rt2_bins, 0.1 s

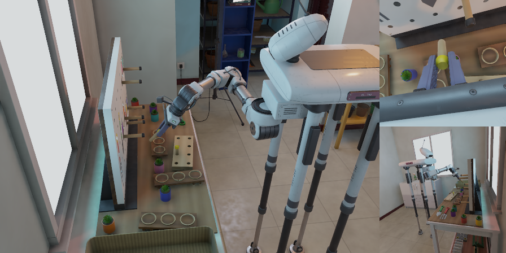R 689 -73 248, 57 1 -82, 2 -100 0, 19. Base. Camera 679 1201 1116, -8 -83 -55, -100 9 0

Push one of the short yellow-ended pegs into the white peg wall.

0 135 143 136 127 114 130 255 128 128 128
